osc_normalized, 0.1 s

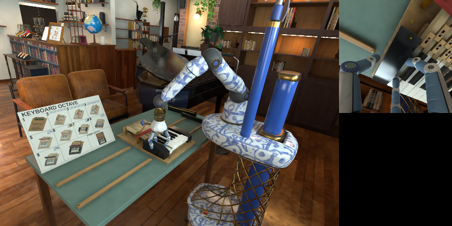R 334 394 71, 1 0 -100, 1 -100 0, 65, tips 0 -47 147, 26 19 147, -36 22 147. Base. Camera -254 1123 650, 54 -75 -38, -79 -60 8

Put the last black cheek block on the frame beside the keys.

[0.000, 0.000, 0.021, 0.000, 0.000, 0.000, -0.01, 0.000, 0.000, 0.000, 0.020, 0.003, -0.001, 0.000, 0.000, 0.000, 0.000, 0.000, 0.000]
